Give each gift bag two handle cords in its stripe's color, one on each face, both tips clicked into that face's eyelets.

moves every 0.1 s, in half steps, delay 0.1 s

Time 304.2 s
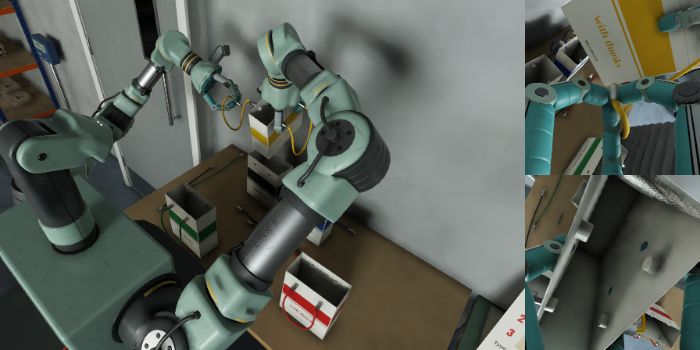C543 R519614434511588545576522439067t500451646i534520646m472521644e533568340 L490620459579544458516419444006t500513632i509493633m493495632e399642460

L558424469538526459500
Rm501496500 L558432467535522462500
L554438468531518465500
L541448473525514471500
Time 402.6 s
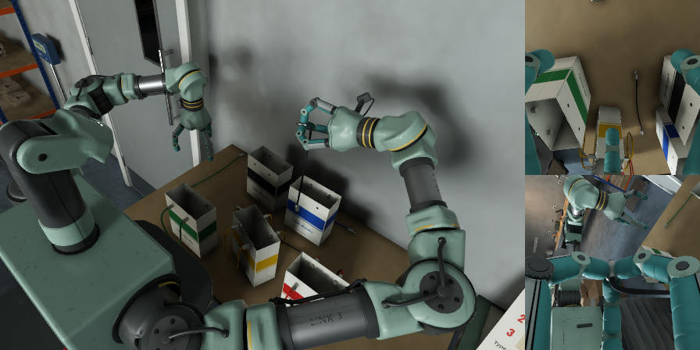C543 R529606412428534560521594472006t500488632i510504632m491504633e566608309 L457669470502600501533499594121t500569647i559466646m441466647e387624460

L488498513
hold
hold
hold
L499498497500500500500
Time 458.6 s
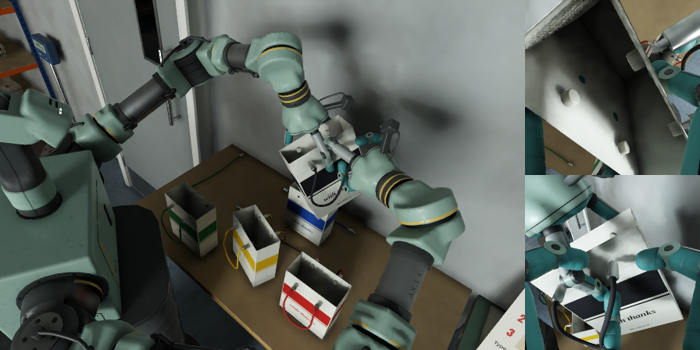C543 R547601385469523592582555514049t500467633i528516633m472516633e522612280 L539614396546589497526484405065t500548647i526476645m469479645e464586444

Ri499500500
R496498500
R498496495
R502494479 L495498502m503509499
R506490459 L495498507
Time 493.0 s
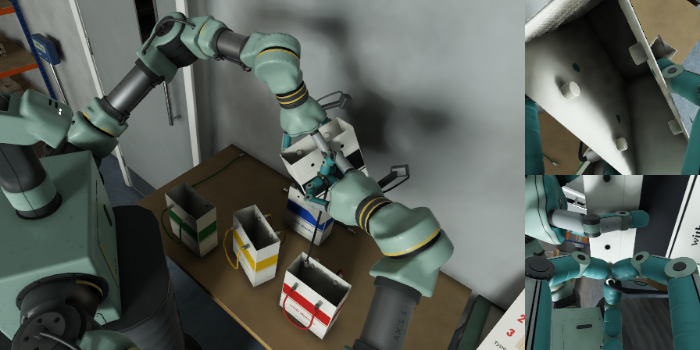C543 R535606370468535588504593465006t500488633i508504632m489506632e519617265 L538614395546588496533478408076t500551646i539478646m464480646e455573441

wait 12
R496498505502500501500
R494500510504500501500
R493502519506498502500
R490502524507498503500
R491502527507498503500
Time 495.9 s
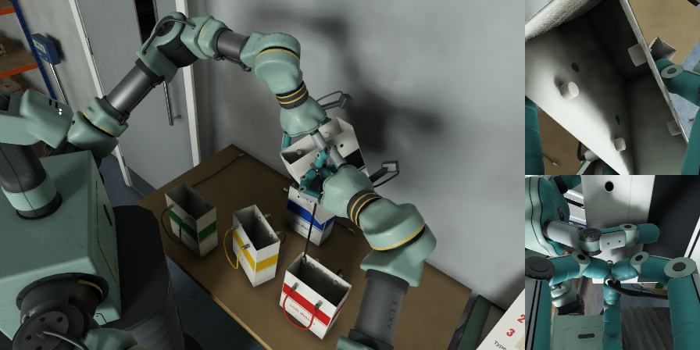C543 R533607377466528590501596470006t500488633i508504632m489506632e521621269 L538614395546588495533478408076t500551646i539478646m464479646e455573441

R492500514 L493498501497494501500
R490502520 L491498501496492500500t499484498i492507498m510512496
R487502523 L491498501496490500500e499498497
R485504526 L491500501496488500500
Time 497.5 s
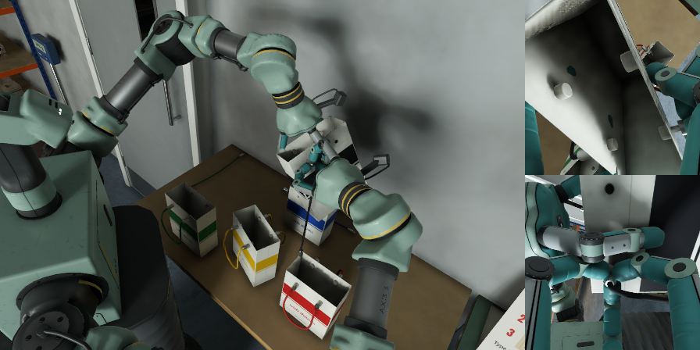C543 R531609383466528590501596471007t500488632i507504632m488507633e522621273 L536616397546588495543473414073t500544646i538473646m469472645e454573443

hold
hold
R490504515
R489504517
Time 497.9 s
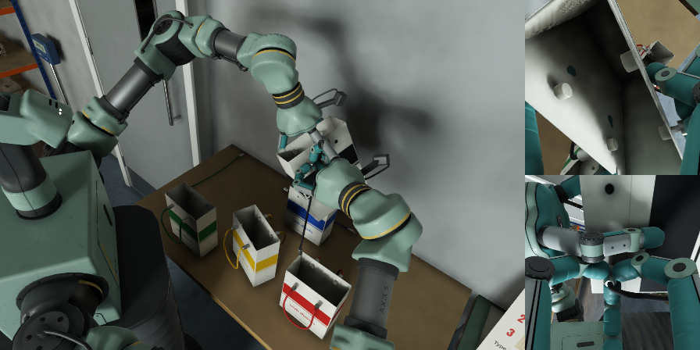C543 R531609383466528590501596471007t500488632i507504632m488507633e522621273 L536616397546588495543473414073t500544646i538473646m469471645e454573443

R488504519
R487504521
L496494488
hold
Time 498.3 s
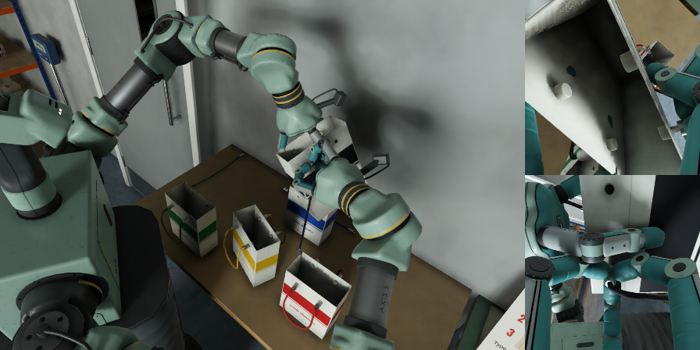C543 R531609383466528590501596471007t500488632i507504632m488507633e522621273 L536616397546588495543473414073t500544646i538473646m469471645e454573443

R488504513
R491502507 L497492486502498501500
R494498498 L497492486504500501500
R501496487 L499492487504502500500
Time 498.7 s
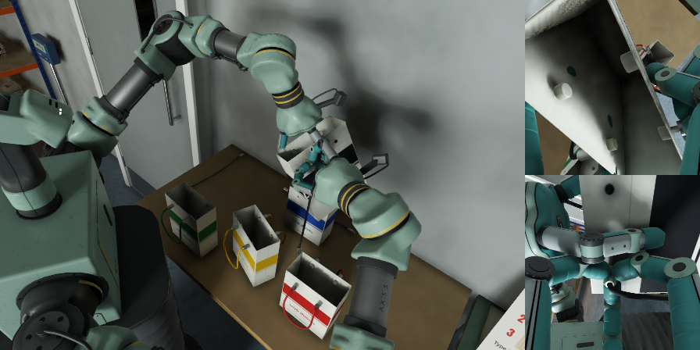C543 R531609383466528590501596471007t500488632i507504632m488507633e522621273 L536616397546588495542473414073t500544646i538473646m469471645e454573443

R503494482 L500492489504502500500
R504494478 L500494494504502500500
R503492482 Li492509499m508510498
R503494486
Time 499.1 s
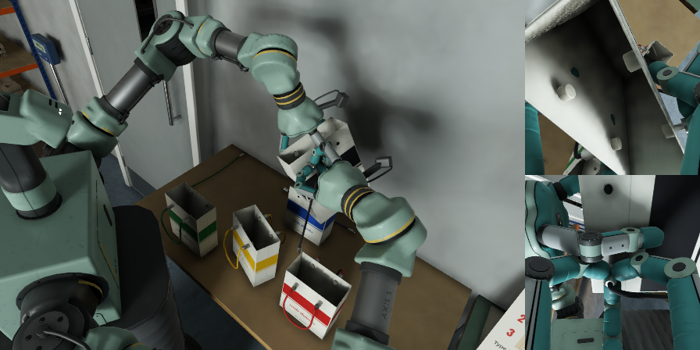C543 R532608380466528590502596470006t500488632i507504632m489507633e521621271 L537615395546588495540474412070t500547646i535476646m468476646e454572441

R500494494i477487477m524486476 L496496505500500500500i496507499m507506498
hold
Li497507499
L496498505
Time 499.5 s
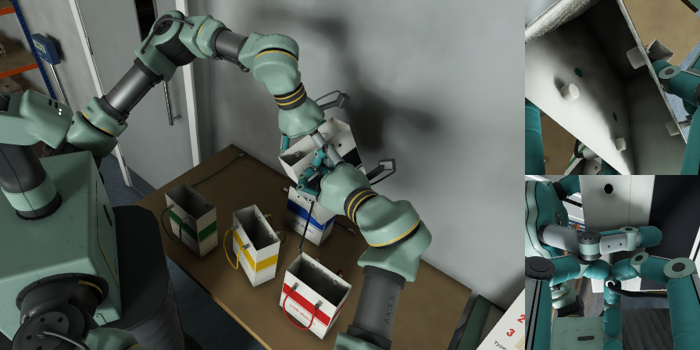C543 R533608379466528590501596470006t500488633i507504632m489507633e521621271 L537615394546589496540475412068t500549647i534478646m470478645e455572441

hold
Rt500517487i478488478m523487478 Li497508499m505504498
Rt500508494i488493491m513493491
Rt500499500i499500500m501500500
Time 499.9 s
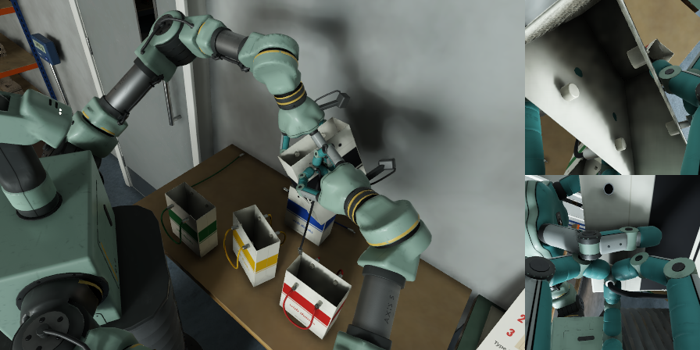C543 R533608379466528590501596470006t500488633i507504632m489507633e521621271 L537615394546589496540475412068t500549647i534478646m470478645e455572441

Rt500498500i501501500m499501500
Rt500497500i503501500m497501500 Li498508499m504504499
Rt500497499i503502499m497502499
Rt500492499i510506499m493504499
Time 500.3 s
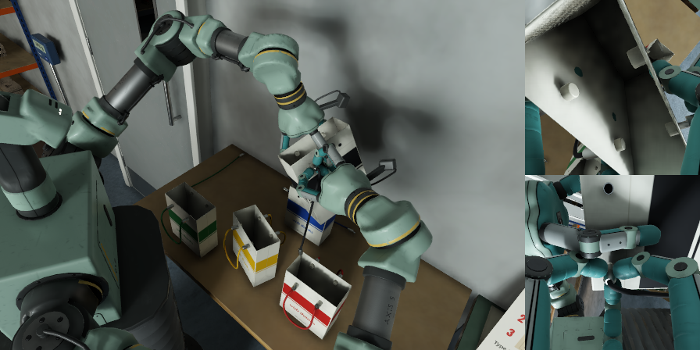C543 R533608379466528590501596470010t500486633i509505633m487508634e521621270 L537615395546589496540475412068t500549647i535478646m471478644e455572441

Rt500485500i516510500m487507499 Lt500488498i497509499m503504500
Rt500485500i516509500m487507499
hold
Rt500496501i505503500 Li498510499m503505499
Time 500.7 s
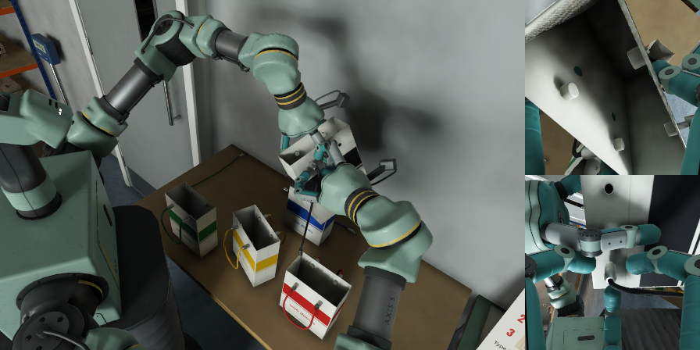C543 R533608379466528590501596470038t500472633i522513633m476514633e521621270 L537615395546589496540475412068t500548646i535478646m472477645e455572441

Rt500499500m499501500
hold
R496498500
R497496497
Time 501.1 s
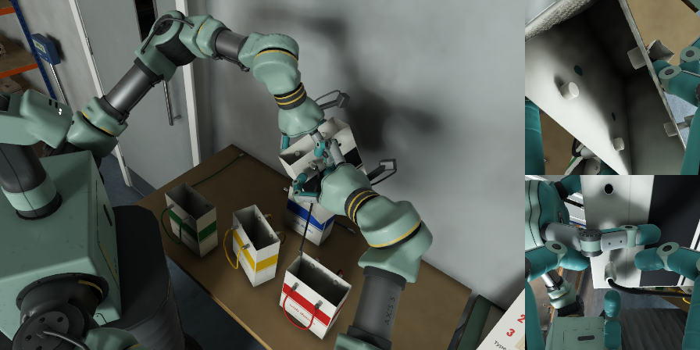C543 R533608379466528590501596470048t500468633i527516633m472516632e521621270 L537615395546589496540475412068t500548646i536479646m472477645e455572441

R502496486 Li497509499m502506500
R507494473497500501500
R511504461491504505500
R512522455480508513500 L497496501503502499500
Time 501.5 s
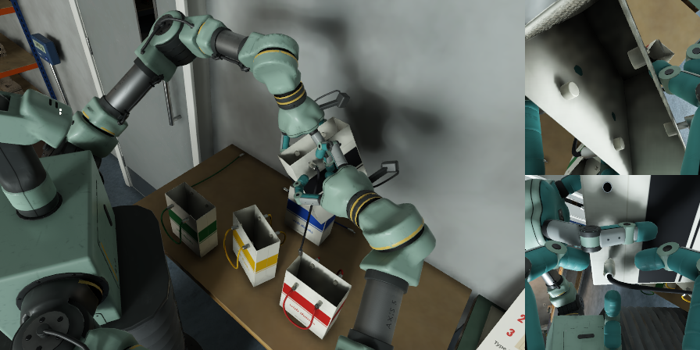C543 R534608376466528590501595470048t500468632i527516633m472516632e521621269 L537615395546589496540475412068t500548646i536479646m472478645e455572441

R509552456463518522500 L498496499503504499500
R504580458449526529500 L500494500504508500500
R500602463441534534500 L502494501504510500500
R497614469436542537500 L501494503504510500500
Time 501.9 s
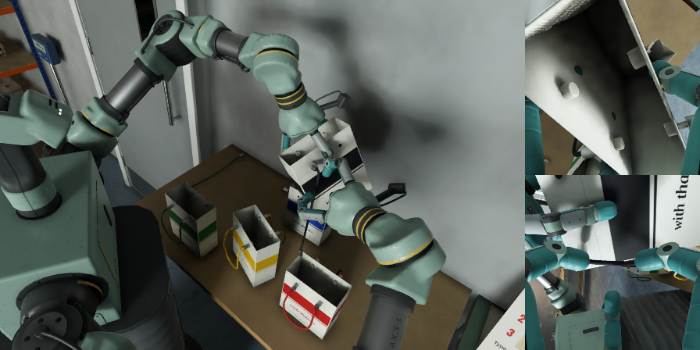C543 R536616369470540586488588454048t500468632i527516633m472516632e518619263 L537615395546589496538476411068t500548646i536479646m472478645e455572441

R494620478436548535500e491472490
R489624489437554533500i499500500m501499500 L499496502501504498500
R486626498441558530500t500501501i499499500
R483626506444560527500t500506499i492495497m508495497 Lm501506499
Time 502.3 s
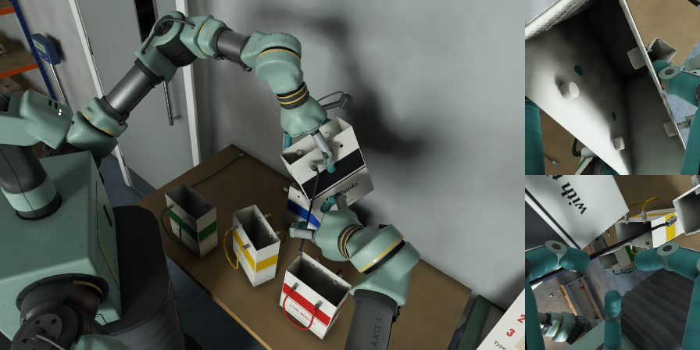C543 R536637364480565573456561434048t500468632i527516633m473516632e516615260 L538614395546589496534478408068t500548646i536479646m472478645e455572440

R481614510451556519500t500504500i497498500m503498500
R483596510460548514500t500504498i493496497m507496497
R486566507473536508500t500500501i502501501m499501501
R490538504483522504500
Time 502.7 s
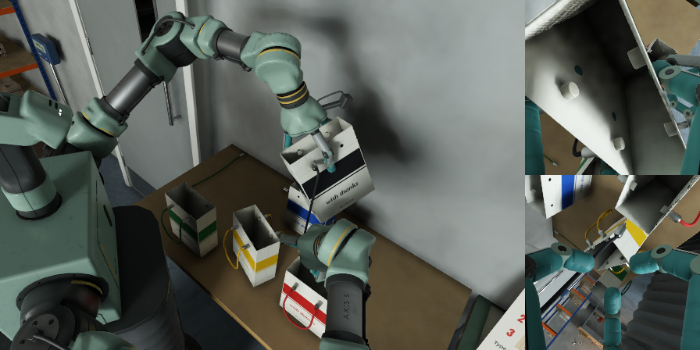C543 R534658364491583555428533439037t500472632i522513631m478513631e517613264 L538614395547588496533478408068t500548646i536479646m472478645e455572440

R493514501493512501500t500499501i503502502m497502502
R496502500
hold
hold
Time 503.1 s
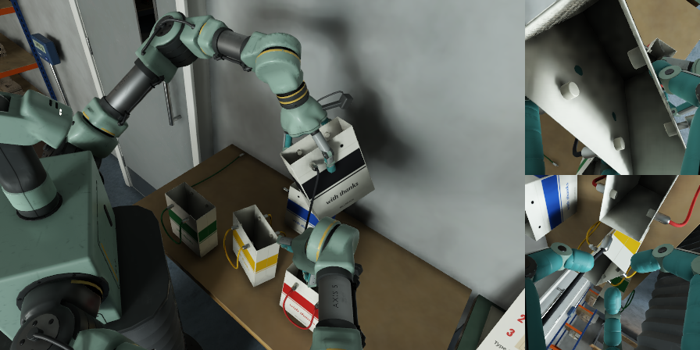C543 R533664364495586550421527445040t500472633i524514632m476514632e518612267 L538614395546588496533478408068t500548646i536479646m472478645e455572440

hold
R496502505
R496508511500502496500
R496520520501504492500
R498530527503508488500t500506500i496498500m503498500
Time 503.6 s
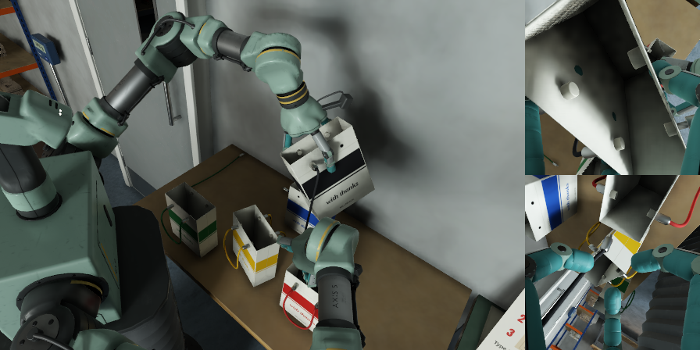C543 R533664365496586550421528446040t500472633i524514633m476514632e519612267 L538614395547588496533478408068t500548646i536479646m472478645e455572440

R498538532506508485500m504498500
R499540534506510485500t500506500i496498500m504498500
R497538533506508485500i496497500m504497500
R496532531505508487500t500502500i496497500m504497500
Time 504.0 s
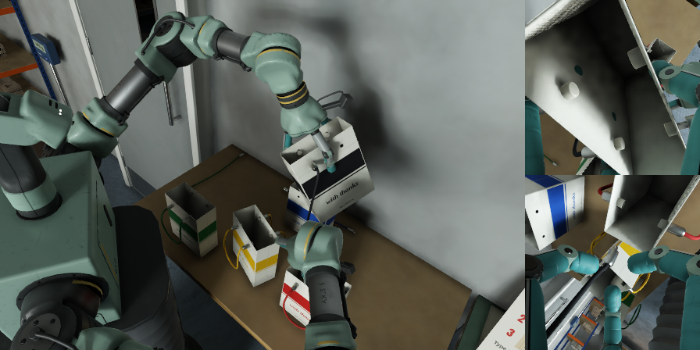C543 R534671370505585552421535450031t500478633i521512633m479512632e520615270 L538614395547588496533478408068t500548646i536479646m472478645e455572440

R496520520t500503500i496497500m504497500 Lm501507499
R496512511502504494500t500503500i495498500m504498500
Rt500504500i495498500m504498500
Rt500504500i495498500m504498500
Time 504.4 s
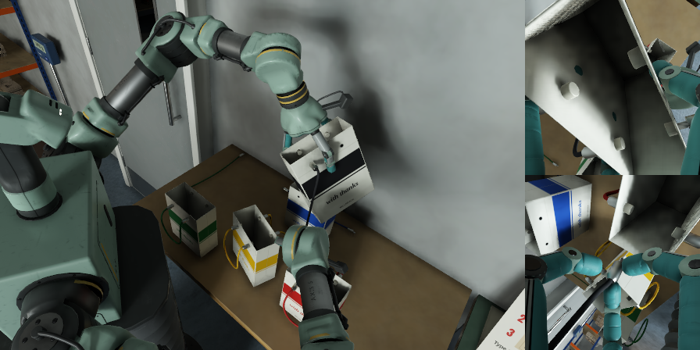C543 R534675374511584554421540454021t500481633i516509633m484509632e521617272 L538614395547588496533478408068t500548646i536479646m471478645e455572440

Rt500504500i496497500m504498500
Rt500504500i496497500m504498500
R497496501t500505500i496497500m504498500
Rt500500499i495497500m500499500
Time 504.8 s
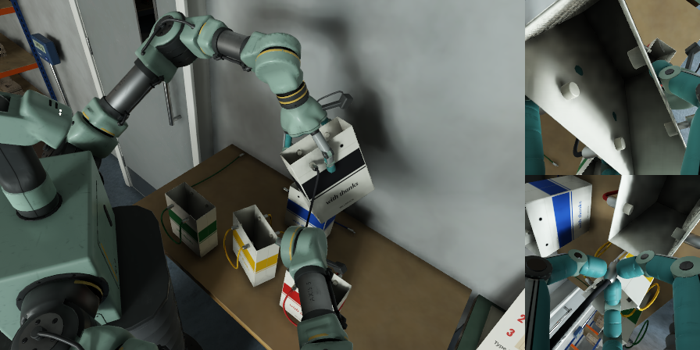C543 R534676374512583554421541454011t500486633i511506633m488507633e521618273 L538614395547588496533478408068t500548646i535479646m471479645e455572440

Rt500503497i495497496m505497496
Rt500510492i487493488m514492488
Rt500516488i482490480m521488481
Rt500512492i485492486m516491487
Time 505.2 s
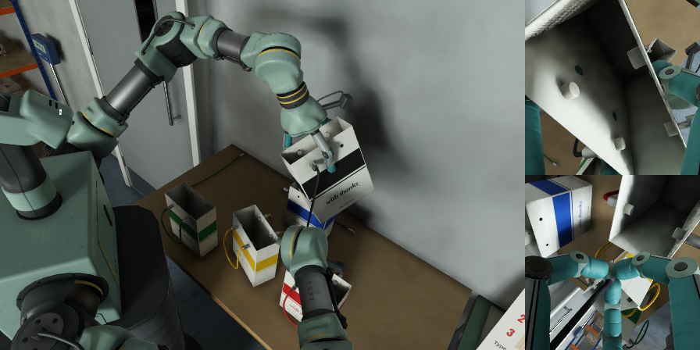C543 R534676374512583554421541454007t500487632i508504632m489506632e521618273 L538614395547588496533478408068t500548646i535479646m471479645e455572440

Rm516490487
hold
Ri485491486m517490486
Rt500513491i484491485m518489485
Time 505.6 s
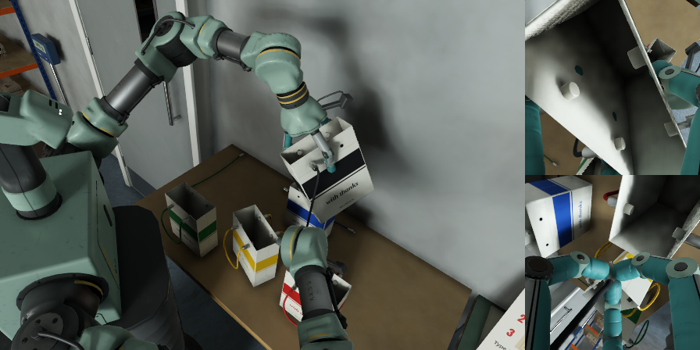C543 R534676374512583554421541454007t500487632i508504632m489506632e521618273 L538614395547588496533478408068t500548646i535479646m471479645e455572440

R500492494501496498500
R504484484501490496500i483491484m518489483
R517466464506480491500t500514490i483490484m519489483
R527450444512468487500i483490483
R537430424516456481500t500516489i481489482m520488482
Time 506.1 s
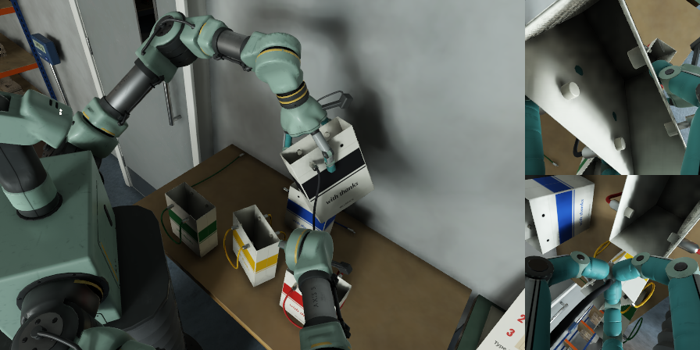C543 R536673371510582556426544449007t500487632i508504632m490506632e520617270 L538614395547588495533478408068t500548646i535479646m471479645e455572440

R542414418521446474500t500516488i480489481m521488481
R542402428524438467500t500518487i479488479m523487479
R538396448527432459500
R531390476528430451500
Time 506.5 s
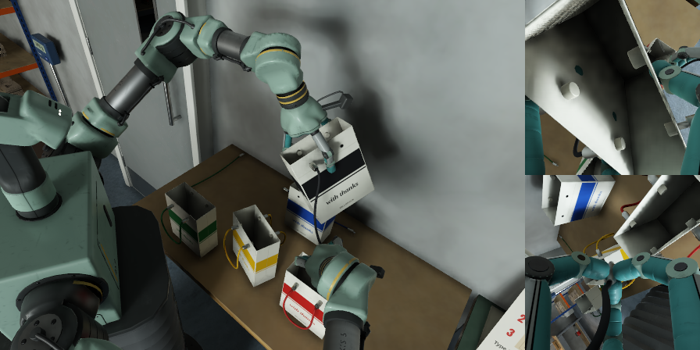C543 R543658357503573568452561436006t500488632i508505632m490507632e514618254 L538614394547588496533478408068t500548646i535479646m471479645e455572440

R527386496531428445500m523486478
R522384509535430441500e511496520 L496498505500500500500
R521384513539432436500i478487478
R520386515541440435500
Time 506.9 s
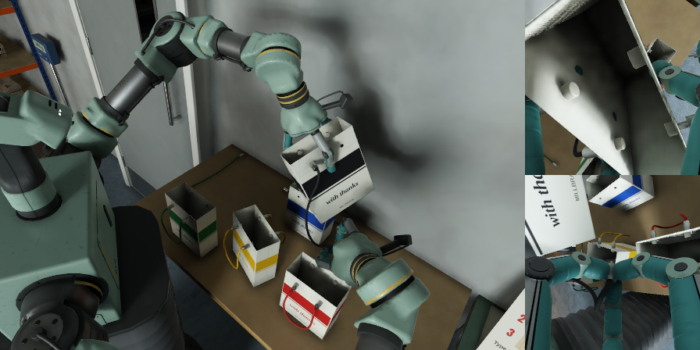C543 R548639357493560580502580440006t500488632i508505632m490507633e513618253 L538614395546588496533478408068t500548646i535479646m471479645e455572440

R517388517541444435500
R511396526538452438500
R504404538535458441500
R496414552531466445500
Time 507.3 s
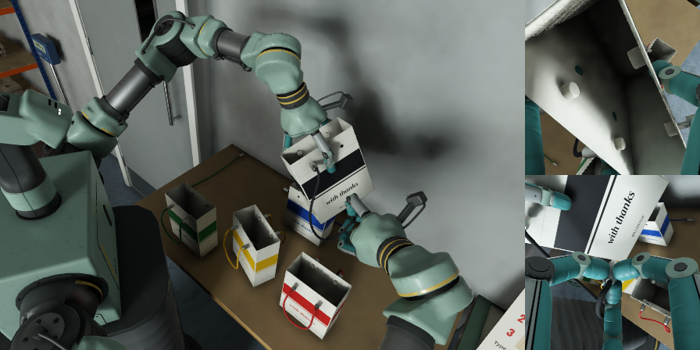C543 R551619360485544588549581468006t500488632i508505632m490507633e515618258 L538614394546588496533478408068t500548646i535479646m471479645e455572440

R490422563529472449500
R487428566528478453500
R487432564526480457500
R488444551520484465500
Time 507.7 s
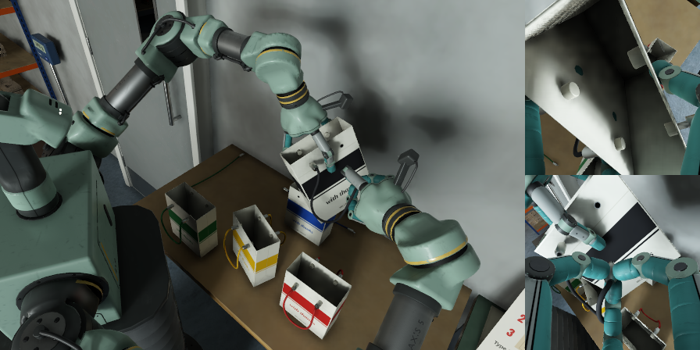C543 R551606370481534592575566491006t500488632i508505632m490507633e519617267 L538614395546588496533478408068t500548646i535479646m471479645e455572440

R491456539515488474500
R492472525509494482500
R494484515
hold
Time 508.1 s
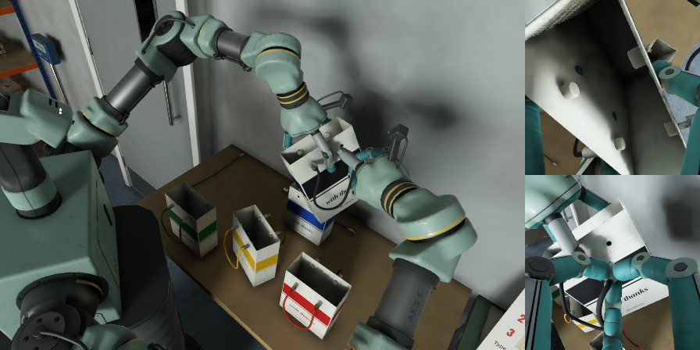C543 R550599377480529594584554502006t500488632i508505632m490507633e521615274 L538614395546588496533478408068t500548646i535479646m471479645e455572440

hold
hold
hold
Lm500506500
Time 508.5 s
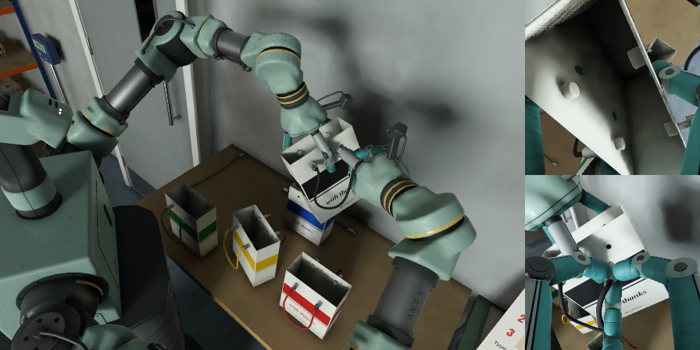C543 R550599377480528594585553502006t500488632i508505632m490507633e521615274 L538614395546588496533478408068t500548646i535479646m471479645e455572440

hold
hold
hold
hold
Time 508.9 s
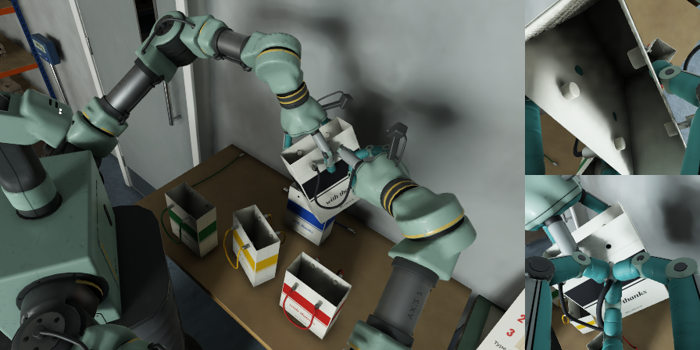C543 R550599377480528594585553502006t500488632i508505632m490507633e521615274 L538614395546588496533478408068t500549646i535479646m471479645e455572440

hold
hold
hold
hold
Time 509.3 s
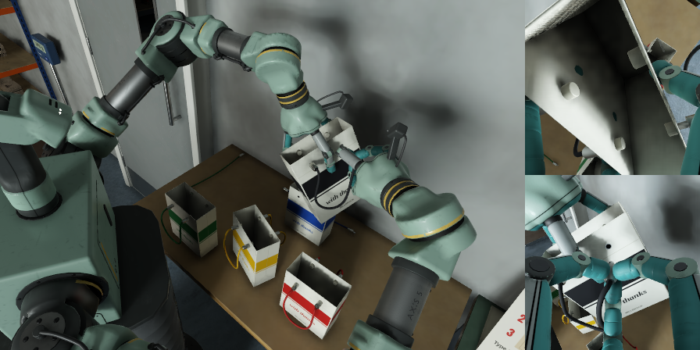C543 R550599377480528594585553502006t500488632i508505632m490507633e521615274 L538614395546588496533478408068t500549646i535479646m471479645e455572440

hold
hold
hold
hold
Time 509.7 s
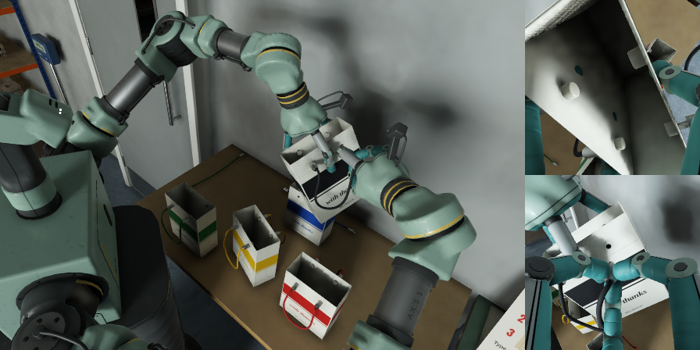C543 R550599377480528594585553502006t500488632i508505632m490507633e521615274 L538614395546588496533478408068t500549646i535479646m471479645e455572440

hold
hold
R494498504500496500500
R493498508500494500500
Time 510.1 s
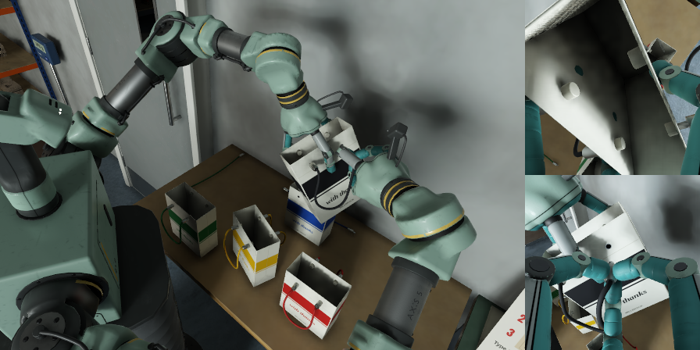C543 R550599377480528594585553502006t500488632i508505632m490507633e521615274 L538614395546588496533478408068t500549646i535479646m471479645e455572440

R491500516501490503500
R491500522501488503500
R491500527500484504500
R491500527500484504500
